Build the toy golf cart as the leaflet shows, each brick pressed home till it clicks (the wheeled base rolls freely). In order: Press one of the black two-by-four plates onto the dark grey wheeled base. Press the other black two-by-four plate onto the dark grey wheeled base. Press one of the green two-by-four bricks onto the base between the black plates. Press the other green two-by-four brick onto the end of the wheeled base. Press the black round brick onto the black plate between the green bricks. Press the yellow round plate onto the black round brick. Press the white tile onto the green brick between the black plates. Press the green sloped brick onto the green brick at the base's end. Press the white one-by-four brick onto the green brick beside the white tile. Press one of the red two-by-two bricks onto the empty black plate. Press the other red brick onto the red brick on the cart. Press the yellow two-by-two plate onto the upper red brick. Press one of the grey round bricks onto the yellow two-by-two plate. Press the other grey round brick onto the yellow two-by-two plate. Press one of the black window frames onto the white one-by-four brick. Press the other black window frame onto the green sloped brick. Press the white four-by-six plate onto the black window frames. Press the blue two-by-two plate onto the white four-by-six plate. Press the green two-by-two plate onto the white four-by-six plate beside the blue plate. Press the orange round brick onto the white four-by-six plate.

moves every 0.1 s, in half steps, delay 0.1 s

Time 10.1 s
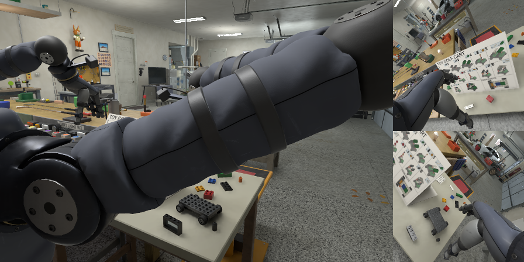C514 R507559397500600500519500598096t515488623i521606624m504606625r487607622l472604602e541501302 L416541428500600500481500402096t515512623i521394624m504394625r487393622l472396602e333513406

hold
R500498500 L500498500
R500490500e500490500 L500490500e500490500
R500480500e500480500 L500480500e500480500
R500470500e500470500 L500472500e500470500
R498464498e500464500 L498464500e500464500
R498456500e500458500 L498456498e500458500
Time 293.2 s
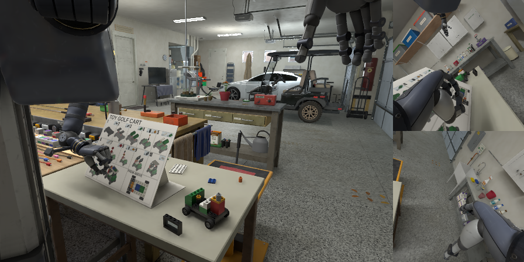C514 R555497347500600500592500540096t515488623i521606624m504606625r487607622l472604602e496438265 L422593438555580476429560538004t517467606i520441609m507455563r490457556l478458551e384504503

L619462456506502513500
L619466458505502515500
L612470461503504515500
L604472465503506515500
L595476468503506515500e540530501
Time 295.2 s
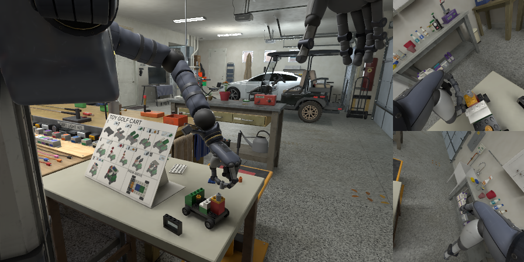C514 R555497347500600500592500540096t515488623i521606624m504606625r487607622l472604602e496438265 L522590406494599489426503567004t519467606i520442609m507455563r490457556l478458551e478494485

hold
hold
hold
hold
hold
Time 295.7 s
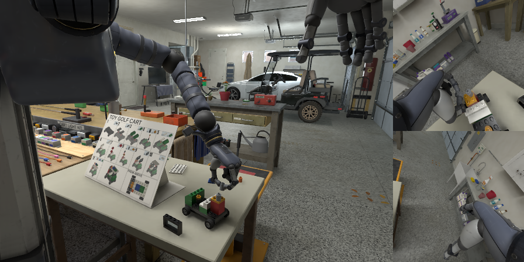C514 R556497347500600500592500540096t515488623i521606624m504606625r487607622l472604602e496438265 L522590406494599488426503567004t519467606i520442609m507455563r490457556l478458551e478495484

hold
L501502496497500504500
L501504492495500505500
L501506494
L500508498498500502500
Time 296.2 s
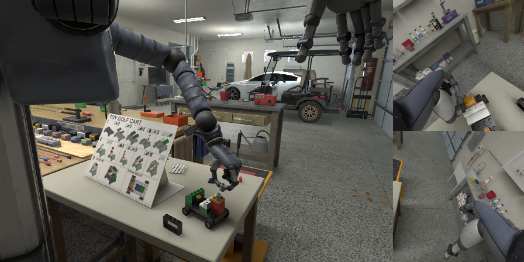C514 R556497347500600500592500540096t515488623i521606624m504606625r487607622l472604602e496438265 L522591405491599486425503567004t519467606i520442609m507455563r490457556l478458551e479494483

L498510502
L498512502
L500514500
L502512500
L500508500
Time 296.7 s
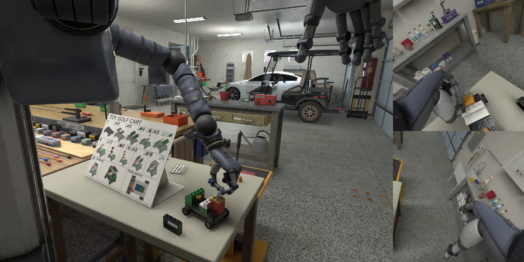C514 R555497347500600500592500540096t515488623i521606624m504606625r487607622l472604602e496438265 L522594405491598485425503567004t519467606i520442609m507455563r490457556l478458551e479496482

L500506500
L500504500
L498502500
L498502500
L498502498502500498500
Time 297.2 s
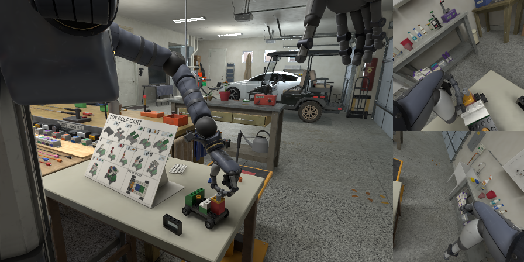C514 R555497347500600500592500540096t515488623i521606624m504606625r487607622l472604602e496438265 L522596405491598485425503567004t519467606i520442609m507455563r490457556l478458551e479498482

L496502497507500493500
L494502497512500488500
L494502497517500485500
L496500497517500485500
L498502498510498492500
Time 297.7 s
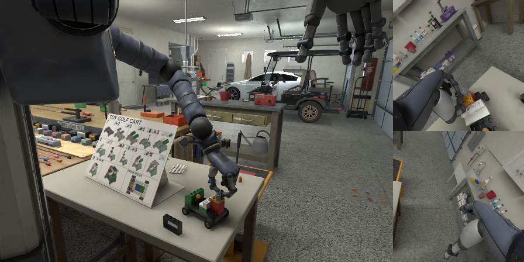C514 R555497347500600500592500540096t515488623i521606624m504606625r487607622l472604602e496438265 L522596404500600496426503567004t519467606i520442609m507455563r490457556l478458551e475504483

L500506498
hold
L498506500
L498506500
hold
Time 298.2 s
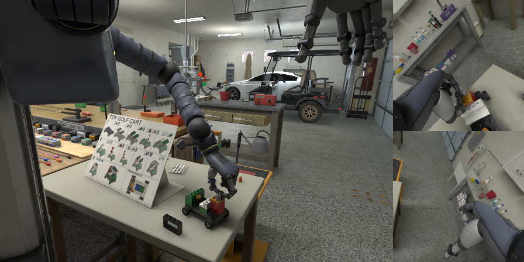C514 R556497347500600500592500540096t515488623i521606624m504606625r487607622l472604602e496438265 L522597404503600498425503566004t518467606i520442609m507455563r490457556l478458551e474507483

hold
hold
hold
hold
L498502502
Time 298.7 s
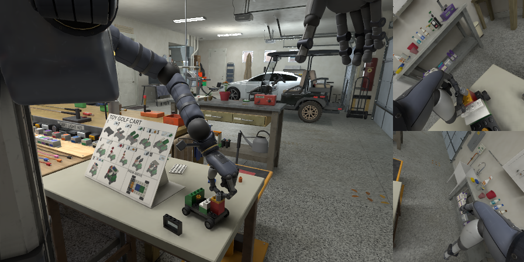C514 R555497347500600500592500540096t515488623i521606624m504606625r487607622l472604602e496438265 L522597404503600498425503566004t518467606i520442609m507455563r490457556l478458551e474507483

hold
hold
hold
hold
Lt500496498i500506497
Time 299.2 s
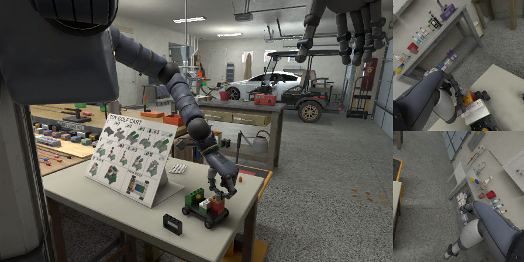C514 R555497347500600500592500540096t515488623i521606624m504606625r487607622l472604602e496438265 L522597404503600498425503566004t518467606i520442609m507455563r490457556l478458551e473507483

Lt500500501i500501500
Lt500502500i500499500
Lt500503500i500497500
Lt500504500i500496500
Lt500505500i500493499m500501503r500501502l500501501
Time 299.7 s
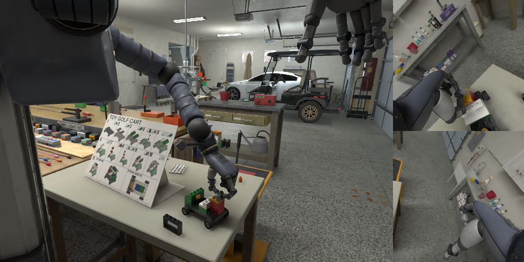C514 R555497347500600500592500540096t515488623i521606624m504606625r487607622l472604602e496438265 L521597404502600498425503566007t518469607i519440609m507455563r490457556l478458551e473507483

L500498500t499502500i499496499m500501506r500503503l501503503
Lt499500500m500502507r500501505l501502505
Li499500500m500500506r500501503
Li499500500m500500505r500500502
Lr500500502l500500502
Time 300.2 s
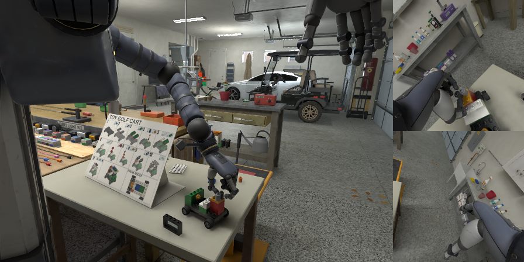C514 R555497347500600500592500540096t515488623i521606624m504606625r487607622l472604602e496438265 L521597404502600498425503566012t517472607i518434608m507457571r490459561l479461556e474507483

Lr500500502
L500492500r500500502l500500502
L500476500r500500502
L500472500r500500502l501500502
L500482500r500500502
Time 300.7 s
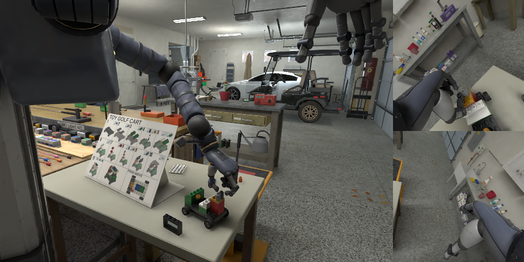C514 R556497347500600500592500540096t515488623i521606624m504606625r487607622l472604602e496438265 L522594404503600498425503566012t517472607i517434608m507456574r490459564l478461558e474505484

L500492500
L500496500r500501501
hold
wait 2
Lt500502504i499496506
Lt500513514i497484515
